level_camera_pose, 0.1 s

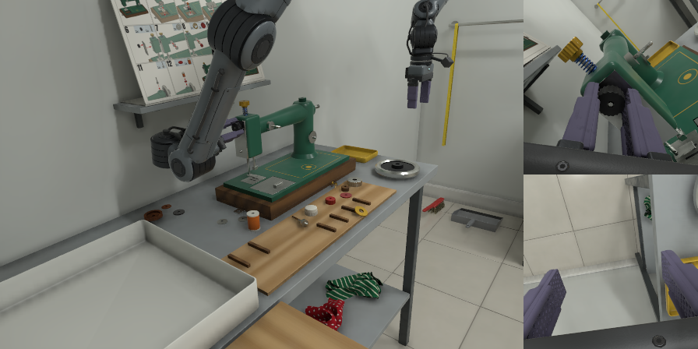R 514 267 1256, 0 100 0, -68 0 -73, 94. L -89 234 943, 68 0 74, 43 82 -39, 26. Base. Camera 449, -3 36 93, 100 7 0
R628567564500600500432500427094 L478559486568500574543582461026 B500500500

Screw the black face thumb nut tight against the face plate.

R629567564 L478559486568500574543581461040
